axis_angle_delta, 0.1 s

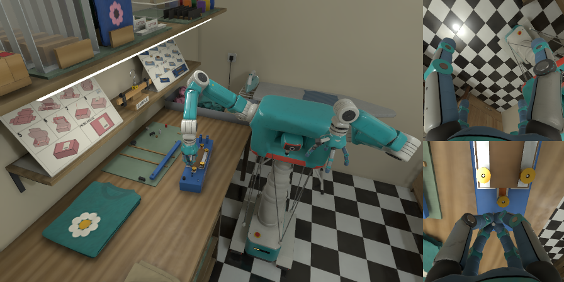R 389 -462 949, 1 1 -100, 58 82 1, 0, tips 0 -7 123, 8 0 123, 0 6 123, -6 0 123. L 399 131 1164, 1 0 -100, 0 -100 0, 126, tips 0 73 123, 73 0 123, 0 -73 123, -73 0 123. Base. Camera 1268 -78 1773, -78 -24 -58, -32 95 4

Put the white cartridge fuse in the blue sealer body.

right position: 0.0 0.0 0.0; rotation: -0.12 0.99 0.03 0.1; thumb: 0.1 1.4 -0.9; index: -1.9 -0.3 -1.3; middle: 0.2 -1.8 -1.1; ring: 1.7 -0.3 -1.0
left position: 0.0 0.0 0.0
base: 4.2 0.0 0.0
